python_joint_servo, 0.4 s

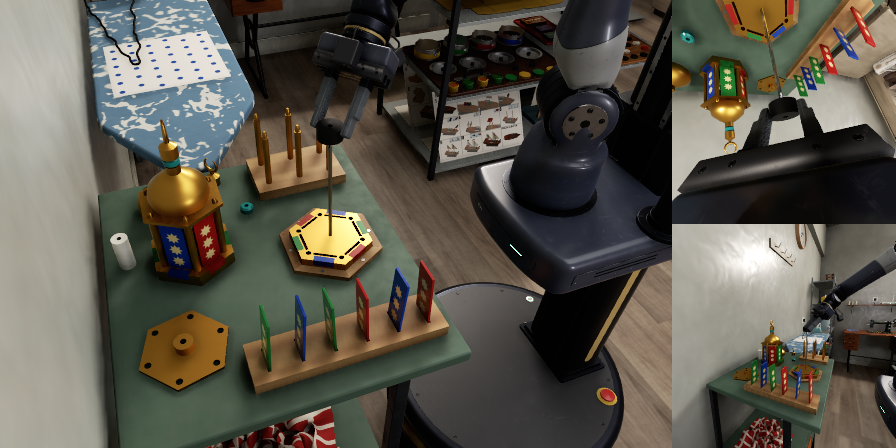R joints 27 10 108 51 55 -95, 461 -41 238, 53 45 -72, -65 76 0, 39. Torso joints 480. Base. Camera 693 602 683, -25 -68 -68, -94 34 0
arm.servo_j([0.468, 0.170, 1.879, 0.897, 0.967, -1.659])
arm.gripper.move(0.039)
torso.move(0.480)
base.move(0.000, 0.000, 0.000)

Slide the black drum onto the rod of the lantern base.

arm.servo_j([0.466, 0.188, 1.894, 0.915, 0.945, -1.689])
arm.gripper.move(0.000)
